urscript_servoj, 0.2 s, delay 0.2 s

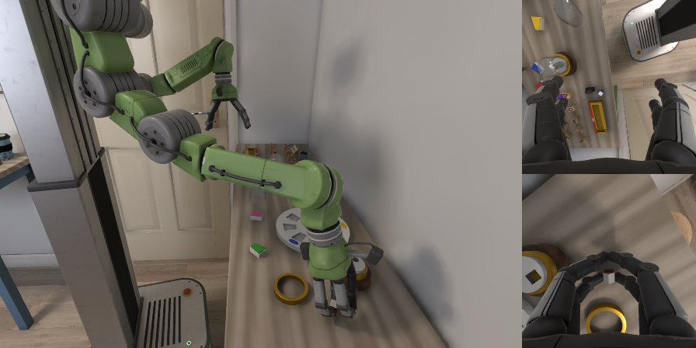R joints 41 -5 56 38 155 83 -111, 474 -548 879, 23 -23 -95, -70 -72 0, 0, tips 18 -7 147, 18 6 146, -18 14 146, -18 -15 147. L joints -9 -54 91 83 121 156 104, 368 122 1062, 5 -13 -99, -93 37 -10, 126, tips 18 74 147, 18 -74 147, -18 -74 147, -18 74 147. Torso joints 816. Base. Camera 222 -845 1321, 25 87 -43, 96 -27 2
servoj([0.7187, -0.0849, 0.9841, 0.6554, 2.7065, 1.4468, -1.9326]) # right
rq_move(255) # right
set_thumb([0.018, -0.007, 0.147]) # right
set_index([0.018, 0.006, 0.146]) # right
set_middle([-0.018, 0.014, 0.146]) # right
set_ring([-0.018, -0.015, 0.147]) # right
servoj([-0.1547, -0.9362, 1.5819, 1.4496, 2.1075, 2.7194, 1.8108]) # left
rq_move(0) # left
set_thumb([0.018, 0.074, 0.147]) # left
set_index([0.018, -0.074, 0.147]) # left
set_middle([-0.018, -0.074, 0.147]) # left
set_ring([-0.018, 0.074, 0.147]) # left
set_torso([0.816])
set_base([0.000, 0.000, 0.0000])

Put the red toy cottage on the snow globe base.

servoj([0.7199, -0.0915, 0.9985, 0.6594, 2.7043, 1.4622, -1.9491]) # right
set_thumb([0.018, -0.005, 0.145]) # right
set_index([0.018, 0.002, 0.144]) # right
set_middle([-0.018, 0.009, 0.144]) # right
set_ring([-0.018, -0.010, 0.145]) # right
set_base([0.000, 0.000, 0.0001])
